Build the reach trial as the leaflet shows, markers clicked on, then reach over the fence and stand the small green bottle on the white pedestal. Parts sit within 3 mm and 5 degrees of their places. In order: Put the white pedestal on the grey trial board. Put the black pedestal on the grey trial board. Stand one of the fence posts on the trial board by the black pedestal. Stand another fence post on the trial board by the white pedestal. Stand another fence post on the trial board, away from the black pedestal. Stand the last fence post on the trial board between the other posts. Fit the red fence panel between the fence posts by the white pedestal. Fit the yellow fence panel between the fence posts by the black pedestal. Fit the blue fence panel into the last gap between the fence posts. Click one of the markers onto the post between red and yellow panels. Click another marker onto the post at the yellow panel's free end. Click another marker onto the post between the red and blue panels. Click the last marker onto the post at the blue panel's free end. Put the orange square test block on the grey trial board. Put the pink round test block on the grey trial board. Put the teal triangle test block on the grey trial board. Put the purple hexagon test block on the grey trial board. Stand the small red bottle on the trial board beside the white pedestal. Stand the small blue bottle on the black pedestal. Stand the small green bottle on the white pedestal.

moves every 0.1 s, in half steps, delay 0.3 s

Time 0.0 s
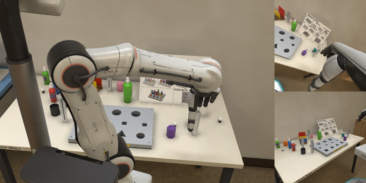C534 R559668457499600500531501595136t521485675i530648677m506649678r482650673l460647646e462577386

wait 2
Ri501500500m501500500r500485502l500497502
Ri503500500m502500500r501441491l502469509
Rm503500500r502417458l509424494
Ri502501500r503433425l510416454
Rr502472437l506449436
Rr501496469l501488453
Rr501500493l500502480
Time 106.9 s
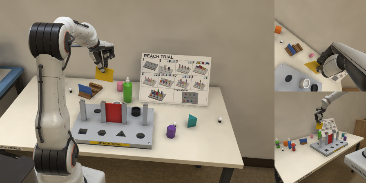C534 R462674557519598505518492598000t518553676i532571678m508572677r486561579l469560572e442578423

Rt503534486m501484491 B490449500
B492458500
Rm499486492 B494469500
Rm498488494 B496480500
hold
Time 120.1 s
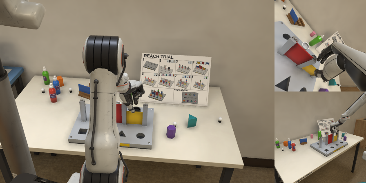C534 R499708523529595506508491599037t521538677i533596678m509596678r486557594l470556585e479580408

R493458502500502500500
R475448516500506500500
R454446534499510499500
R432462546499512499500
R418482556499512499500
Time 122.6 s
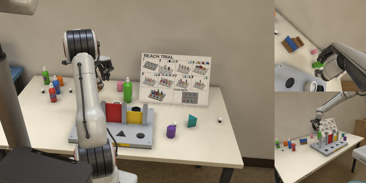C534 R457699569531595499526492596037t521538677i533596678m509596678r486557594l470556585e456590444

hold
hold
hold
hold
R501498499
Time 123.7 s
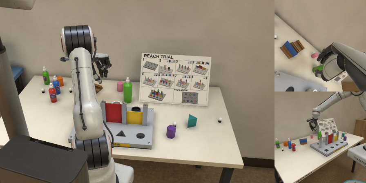C534 R454699576531595499527492596037t521538677i533596678m509596678r486557594l470556585e453590453

R422526554501512499500
R421528555501514499500
R426530552501514499500
R429532549503512500500
R444530539503508500500
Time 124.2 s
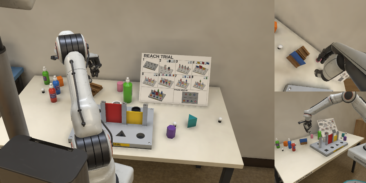C534 R438705588531595496535493593037t521538677i533596678m509596678r486557594l470556585e444602465

R462526528503506500500
R478524515
R489520506
R497514503
R500510500501500501500
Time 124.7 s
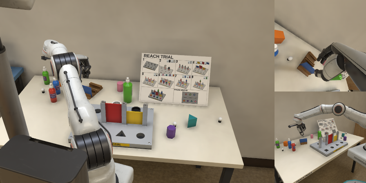C534 R422714598532595493544492589037t521538677i533596678m509596678r486557594l470556585e433627478

R501506499
hold
hold
hold
hold
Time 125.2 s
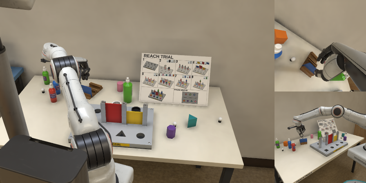C534 R421717599531595493544492589037t521538677i533596678m509596678r486557594l470556585e431631479

R504508498t500503500i500496500m500497500
R506522500t500505500i500494500m500495500
R506536500i500494500m500495500
R503538500500500500500t500504500i500494500m500495500
R501532499t500504500i500494500m500495500
R501522499500500500500t500504500i500494500m500495500
R500514497t500504500i500494500m500495500
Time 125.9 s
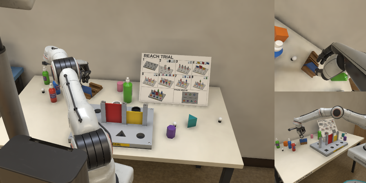C534 R422723600531595493544492589026t521542677i533589678m509590678r486557594l470556585e431633480

R500510497t500504500i500494500m500495500
Rt500504500i500494500m500495500
Rt500504500i500493500m500494500
Rt500504500m500494500
R503498497t500504500m500494500
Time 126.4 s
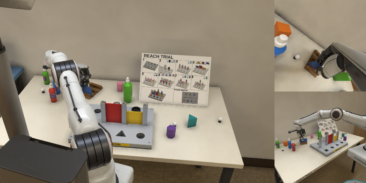C534 R422729600531595493544492589011t522549677i534580679m509582678r486557594l470556585e431637481

Rt500501500i500497499m500499500
Rt501512496i498491497m500495497r500500498l500500498
Rt502525490i496486494m499490493r500500496l500500496
Rt503533486i495482492m499486492r500500496l501500496
Rr500500496l501501496
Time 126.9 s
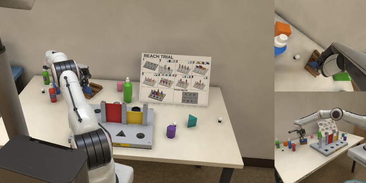C534 R422729600531595493544492589002t522552677i534574679m509575678r486557594l470556585e431637481

Ri496481493m498486493r500500496l501501496
Rr500501496
Ri494482492r500501496l500501497
Rt504533486r500501496l500501497
R501496499
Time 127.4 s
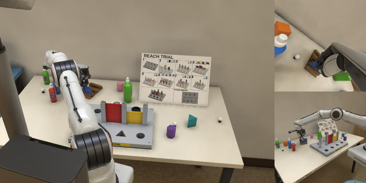C534 R422729600531595493544492589000t522554676i535572679m508574677r486557587l470557578e431637481

R501486499r499501497l500501497
R501476499
R501470496i497482492r499502498l500501498
R501470496
R501470496
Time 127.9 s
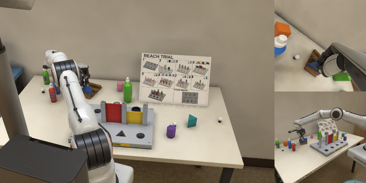C534 R422727600531595493544492589000t520554676i532573678m507574677r486559582l469558574e431637481

R503466494r500502499
R509458475
R516450455500496503500
R521444441502492504500
R526446432502490504500
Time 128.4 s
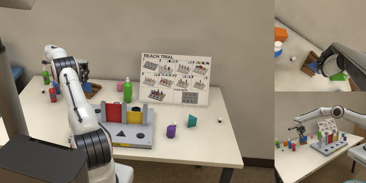C534 R422718598531595493544492589000t521554676i533572678m507574677r486561580l469559572e432629478

R527448425502488504500
R529448419502486507500
R530446412500486508500
R533446409499486507500
R534446407499486507500
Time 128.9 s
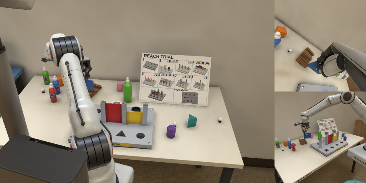C534 R428704580527596500534491594000t521554676i533572678m507574677r486561580l469559572e441599461

R536448406500486508500
R536448406500484508500
R534450405499484507500
R534452407497486506500
R536454406498486509500
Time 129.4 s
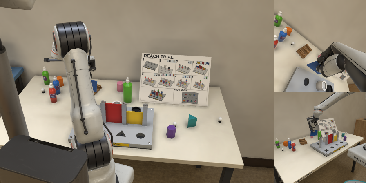C534 R436692558521598505522490597000t521554676i533572678m507574677r486561580l469559572e451583439

R531462415497488506500
R527474428497492503500
R518492449
R511510472496500502500
R505518491
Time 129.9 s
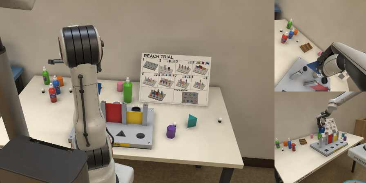C534 R444681534514599509510490599000t521554676i533572678m507574677r486561580l469559572e464574408

R501516499
R501512499
hold
hold
hold
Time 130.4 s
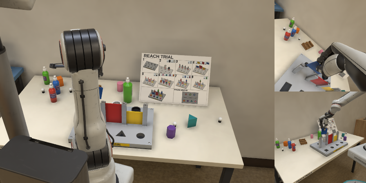C534 R446683528513599507509492599000t521554676i533572678m507574677r486561580l469559572e465574402

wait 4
R503500500
hold
Ri495481492
hold
hold
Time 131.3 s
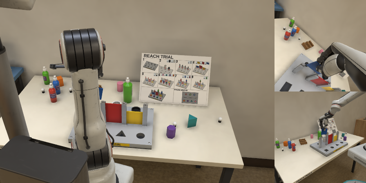C534 R446684529513599507509492599000t521554676i533572678m507574677r486561580l469559572e465574402

R500500500501502501500
R500504500501508501500
R501508501501510501500
R501508501
R500510500
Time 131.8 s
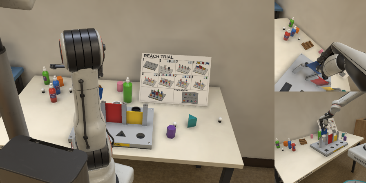C534 R446684529513599507510491599000t521554676i534572678m507574677r486561580l469559572e465574403

R501510499
R501510499
R501508499
R501510499501500499500
R504510498
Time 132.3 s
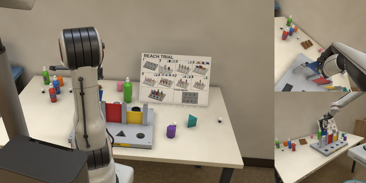C534 R446687529513599507514491599000t521554676i534572678m507574677r486561580l469559572e465574405

R501510499501500496500
R499510499500500492500t506533486i495481491m500487493
R496510499498500490500
R494508500500500492500
R493510499500500492500
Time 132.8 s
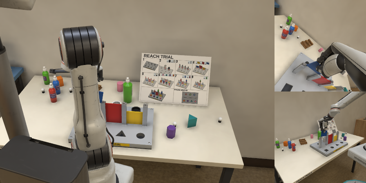C534 R446690529515599508514490599000t521554676i534572678m507574677r486561580l469559572e464574407

R493510499499500489500
R493508499499500489500
R493508499500500492500
R494508500500500492500
R494510500500500492500i492481491
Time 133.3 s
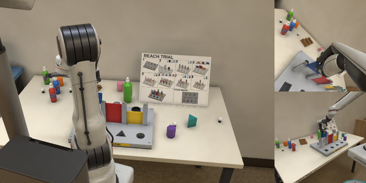C534 R444693529525597507513490599000t521554676i536571678m508575677r486561580l469559572e462574411

R494506500
hold
hold
hold
hold
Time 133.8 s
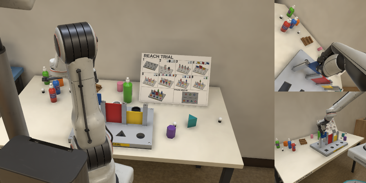C534 R443695530531595506513489599000t521554676i533572678m508574677r486561580l469559572e459575416

R503516497
R503534497
R503548497499502499500
R503552497
R503558497
R503558497
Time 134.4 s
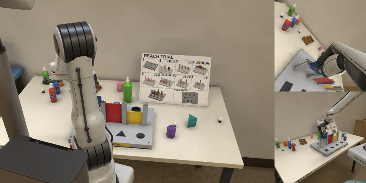C534 R443700529531595506513490599000t521554676i532572678m508574677r486561580l469559572e458575418

R503558497
R503554497
R503544497501502499500
R501532499
R500522497501500501500
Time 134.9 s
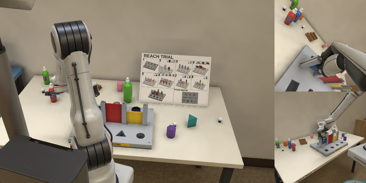C534 R443716529531595505513490599000t521554676i532572678m508574677r486561580l469559572e453578429

R503514497
R503506497
hold
hold
Rt503517494i498490496m500493497
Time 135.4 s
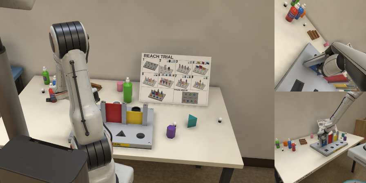C534 R443723529531595506514490598000t520554676i532572678m508574677r486561580l469559572e450581435

Rt501500500i500499500m500499500
Rt500499500i500501500m500501500
Rt500499500i499501500m500502500
Rt500499500i500503500
Rt500498500i500503500m500502500
R501498499t501491500i500505498m500510500r500497504l500500503
Rt501487500i500516501m500515500r500498504l500498504
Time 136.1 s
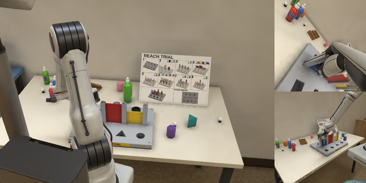C534 R443723529531595505514490598003t520552676i532574679m508577678r486561580l469559572e450581435

Rt501484500i501520500m500517500r500497509l501497508
Rt500488500i501518500m501514500r500499506l501498507
Rt500494500
Rr500500503l500500502
Rr500500503l500500502
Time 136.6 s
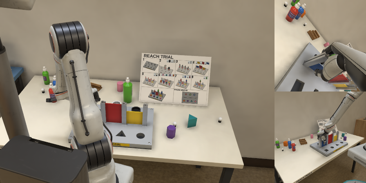C534 R443723529531595505514490598037t521536676i533593678m508595678r486558587l469556579e450581435

Rr500500503l501500502
Rr500499502
Rr500499502l501499501
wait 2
R501492499
R501480499
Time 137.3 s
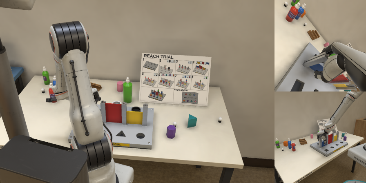C534 R443723529531595505514490598047t521532676i534600678m509600678r486557594l470555584e450581435

R501472499
R501468499
R501468499
R501468499
R501468499
R501468499
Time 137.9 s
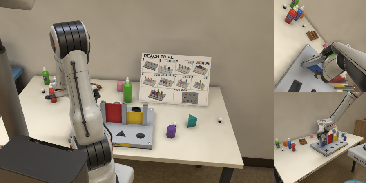C534 R443718529531595506514490598047t521532676i534600678m509600678r486557594l470555585e452579432

R501468499
R501468499
R501468499
R501466499
R500464500
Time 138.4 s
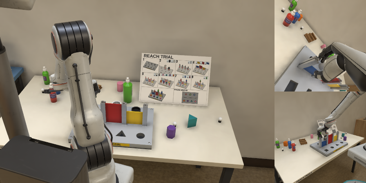C534 R443710529531595506514489598047t521532676i534600678m509600678r486557594l470555585e455577425

R500456503
R491452519499500501500
R476450548499500504500
R462464573497498506500
R454486588498498509500
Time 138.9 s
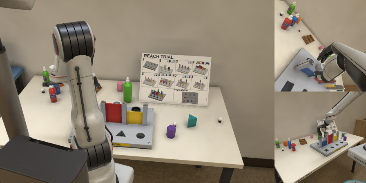C534 R443701529531595506514489598047t521532676i534600678m509600678r486557594l470555585e457576419

R451506591499498510500
R453516592501498511500
R454524590501498511500
R454528590502498513500
R453532589502496513500
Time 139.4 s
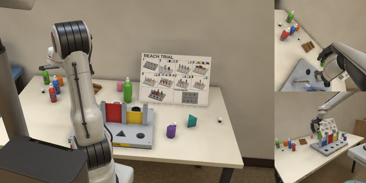C534 R432694548526597503514493599047t521532676i533600678m509600678r486557594l470555585e452579431

R454534588502496513500
R454536588502498513500
R454538588502498513500
R457540585502498513500
R458542583502498513500
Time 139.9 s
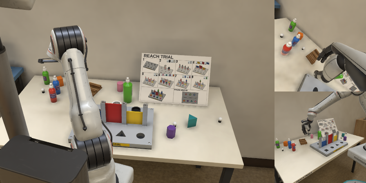C534 R419703573516599501512497599047t521532676i533600678m509600678r486557594l470555585e445592453

R458548583502498513500
R458554580502498513500
R467554567502498510500
R476550551
R486542531504500504500
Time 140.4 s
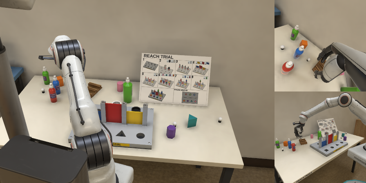C534 R406715596506600499511500599047t521532676i533600678m509600678r486557594l470555585e439613472

R492534515
R497524506
R500518500
R501510499
hold
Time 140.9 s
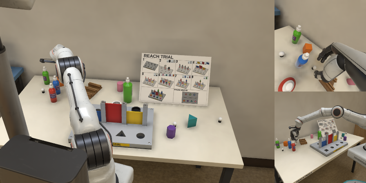C534 R399728608501600498509501600047t521532676i533600678m509600678r486557594l470555585e436633482

hold
hold
hold
hold
hold
